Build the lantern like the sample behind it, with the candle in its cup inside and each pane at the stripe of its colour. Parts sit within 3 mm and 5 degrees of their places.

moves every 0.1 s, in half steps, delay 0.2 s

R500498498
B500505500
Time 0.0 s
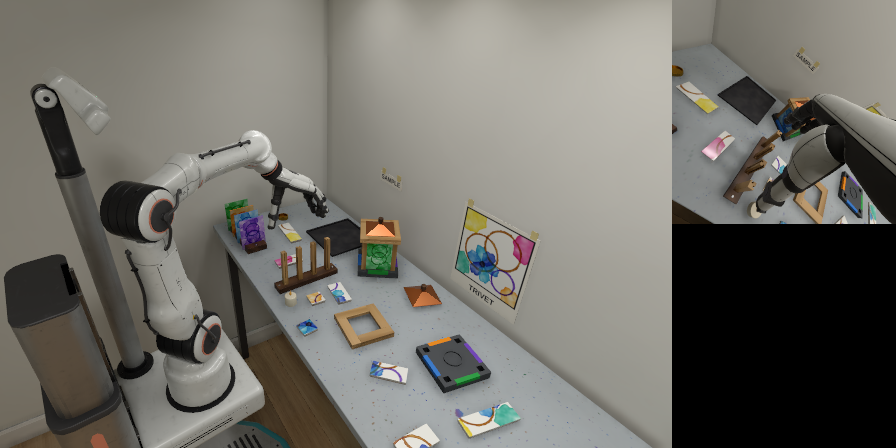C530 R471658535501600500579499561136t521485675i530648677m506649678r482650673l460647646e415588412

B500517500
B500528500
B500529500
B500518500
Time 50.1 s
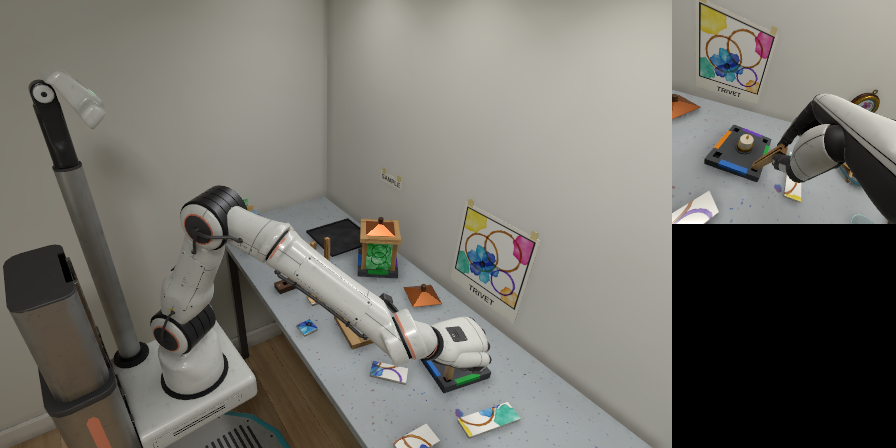C530 R574685418517593532593474527001t522550676i523581678m509564589r486561579l469560572e446595420

R511494528476500512500
R517492542469498513500
R517496544469498513500
R515500541471500513500
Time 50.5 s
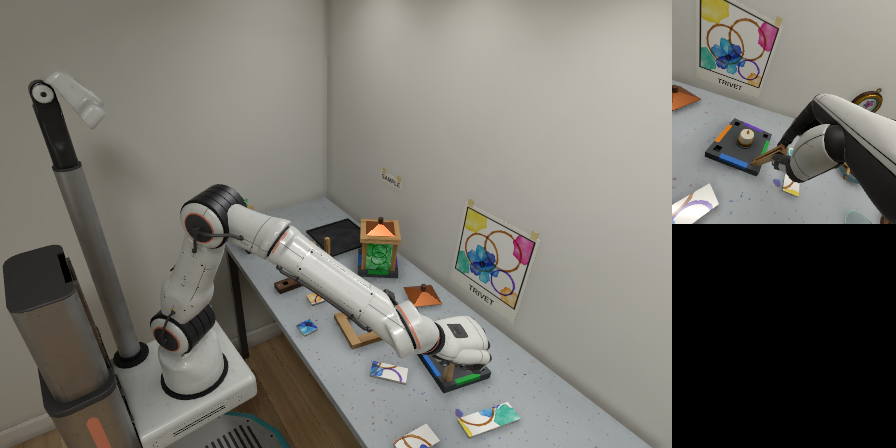C530 R574686419512596523594481529002t522550676i523581678m509564589r486561579l469560572e446595422

R514506537474500512500
R510510526483500505500
R504512515491500503500
hold
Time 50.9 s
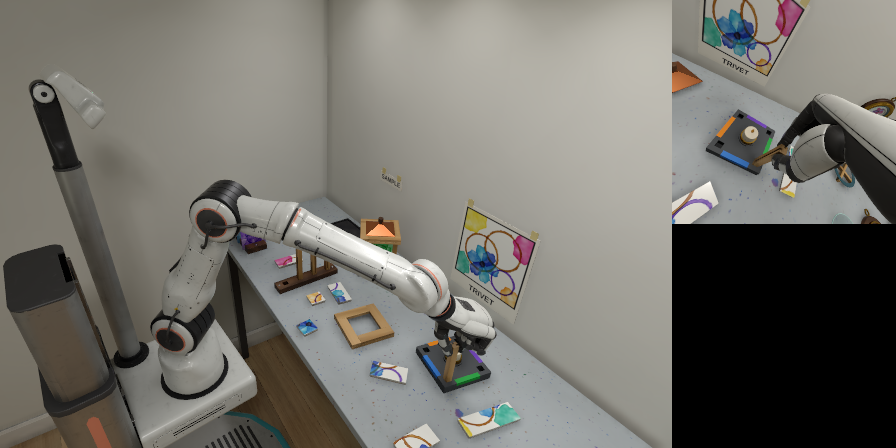C530 R578686427502600502595497532002t522550676i523581678m509564589r486561579l469560572e448595427

R500500500498500500500
R498498500
hold
hold
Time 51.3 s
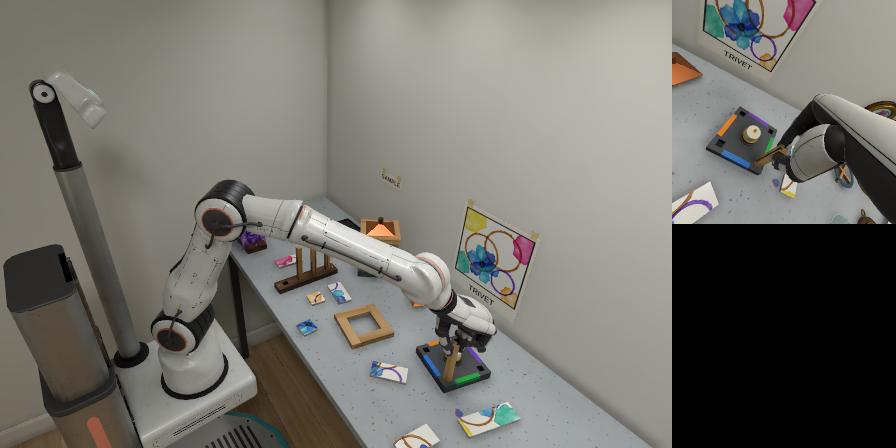C530 R578688428501600498595499532002t522550676i523581678m509564589r486561579l469560572e449596428

hold
hold
R498498498t502519494
hold
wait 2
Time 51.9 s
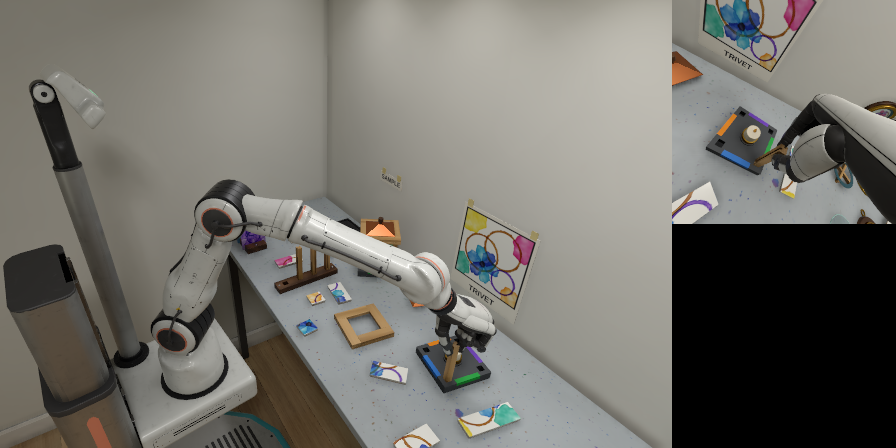C530 R578688428501600498595499532002t522550676i523581678m509564589r486561579l469560572e449596428

Rt501510497i502490497
Rt501500500i500499500
Rt500499500i500501500
Rt500499500i499501500
Rt500499500i500502500
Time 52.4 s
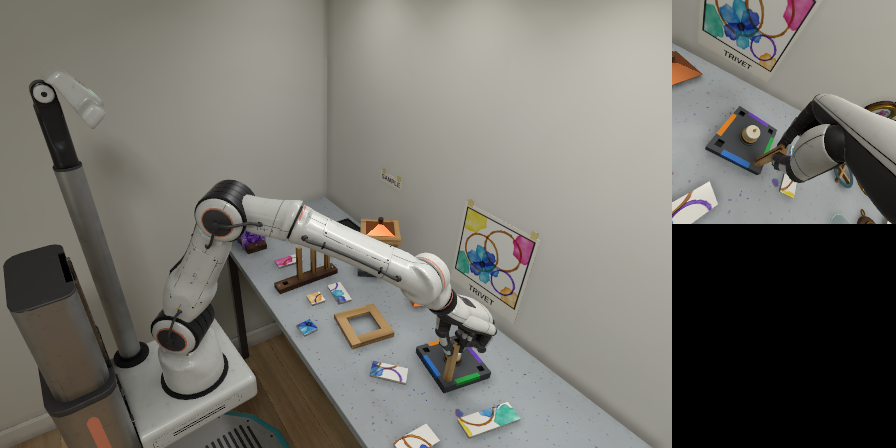C530 R578688428501600498595499532003t522549676i523582678m509564589r486561579l469560572e449596428

Rt500498500i500502500
Ri500502499
Rm500500501r500500501l500500501
Rt500501500i499503500m500500503r500499502l500500504
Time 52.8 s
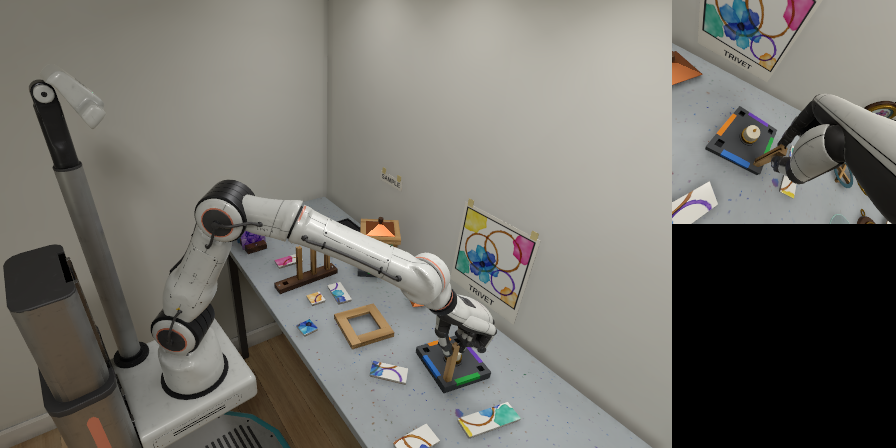C530 R578688428501600498595499532007t522546676i523584678m509564589r486561579l469560572e449596428

Rt500501500m500498510r500497509l501497507
R496486501t500495500i499507500m499498512r500498506l501496508
R496468501t500490500i499510500m499500507r500496506
R498442502500496500500m499501505r500498505l501500502
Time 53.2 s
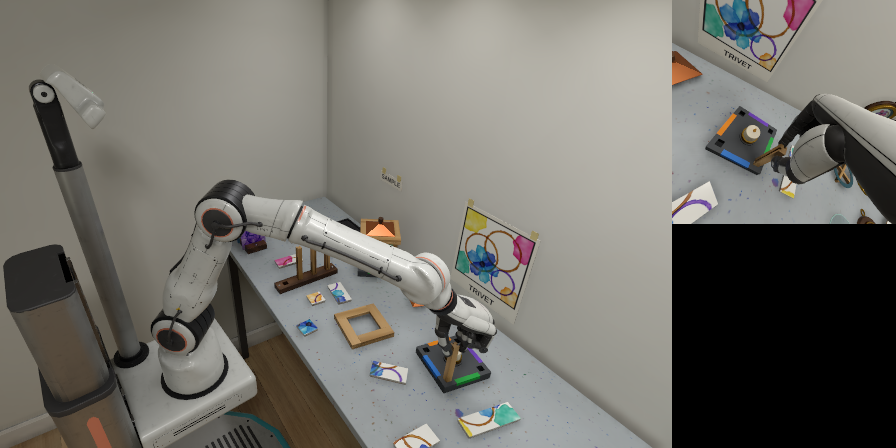C530 R578688428501600498595500532007t522546676i522587678m510563596r486558585l469558578e449596428

R498416502500492500500t500494500m500499505l501500502
R488400510500484500500r500500503l501500503
R475404528500472500500r500501502
R459416548500466502500r500501502
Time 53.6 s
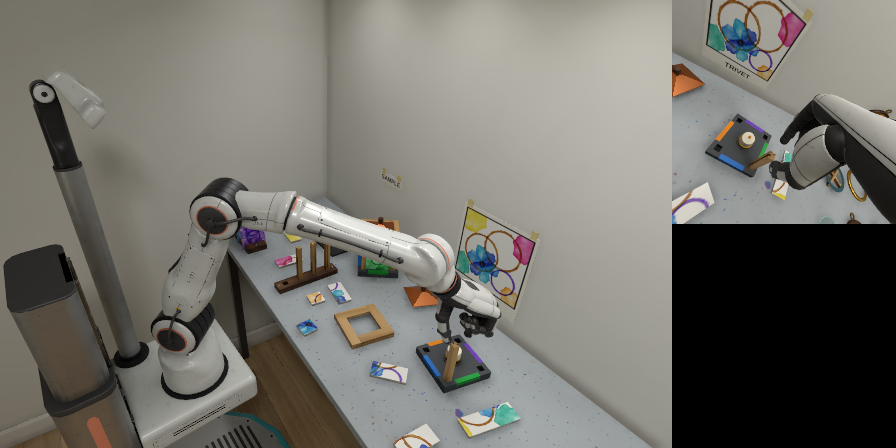C530 R578674429502600498593499536022t521536676i521597678m509562604r486556591l470556582e447595429

R446436564502464502500
R436456576502464502500
R431472583502464502500
R429486583502464502500
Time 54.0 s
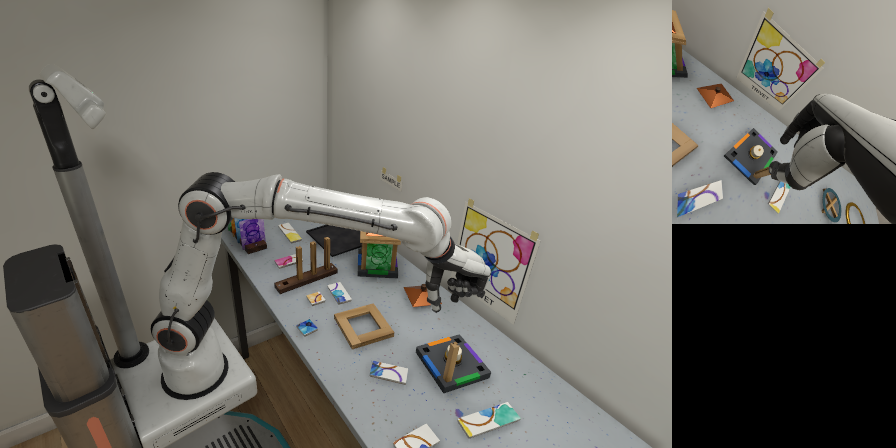C530 R569657440502600498581499558022t521536676i521597678m509561605r486557593l470556584e442593430

R428494585501464504500
R428500587501464504500
R428506587502464502500
R426510587502464502500
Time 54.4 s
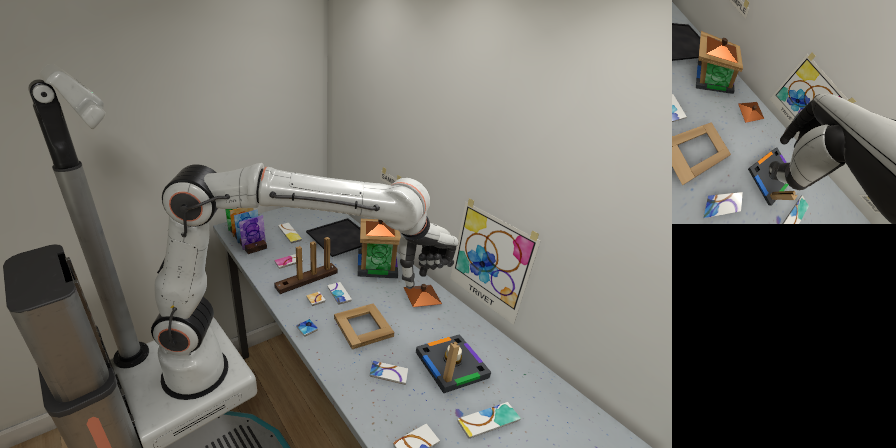C530 R554654458502600498563500578022t521536676i521597678m509561605r486557593l470556584e433590433

R426514587501464504500
R429516583501464504500
R429518583502464502500
R431520583502464502500
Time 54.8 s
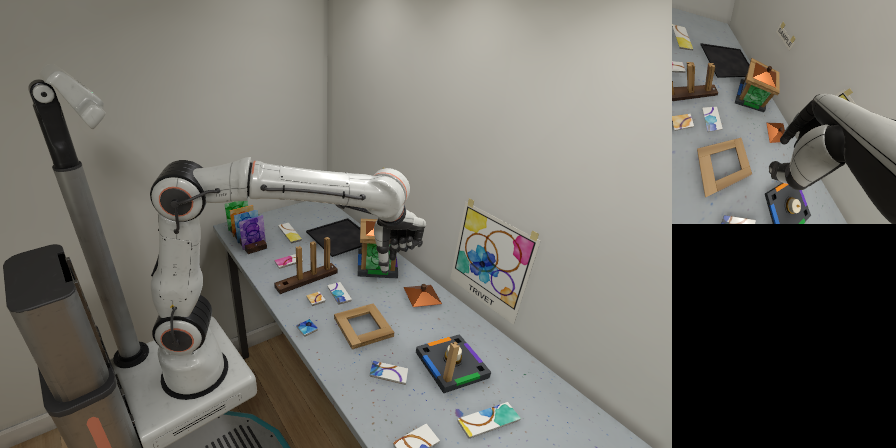C530 R538657477502600498540501592022t521536676i521597678m509561605r486557593l470556584e426589435

R428520585504464503500
R429520583504464503500
R429520583502464502500
R428522585502464502500
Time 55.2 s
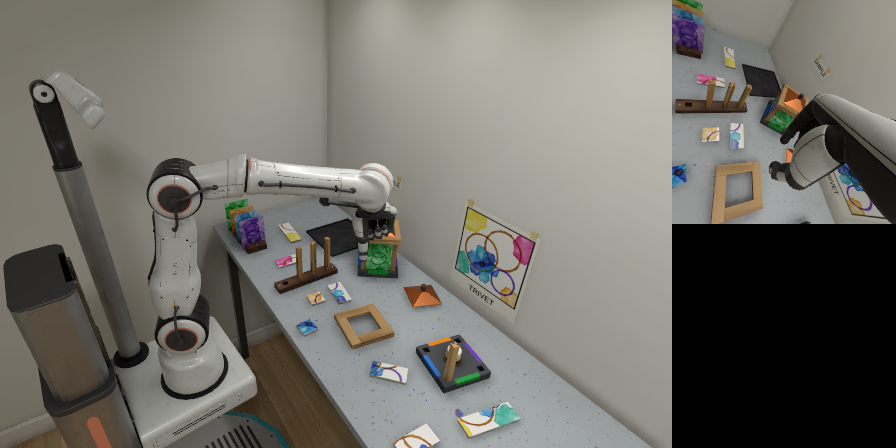C530 R523661495502600499514501599022t521536676i521597678m509561605r486557593l470556584e423588437

R431522583502466502500
R431522581502466502500
R429520581502464502500
R429522581504464503500
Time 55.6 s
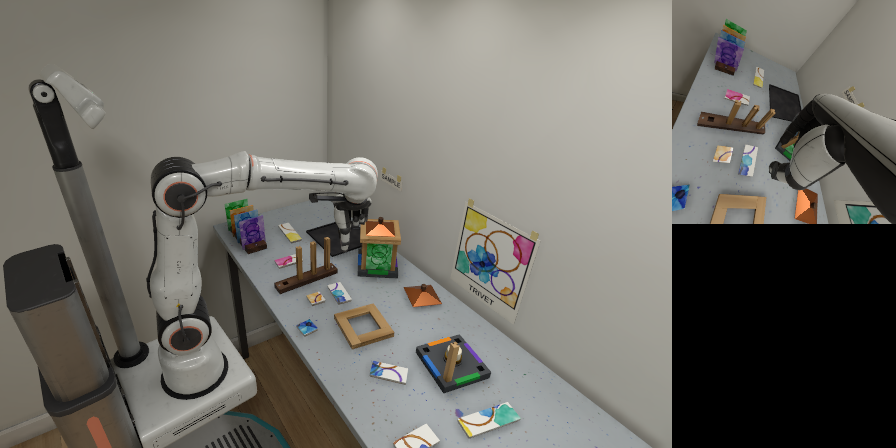C530 R508666514502600498487502599022t521536676i521597678m509561605r486557593l470556584e423588439

R431526581504464503500
R436532576502466502500
R444540567502468502500
R457542549504474503500
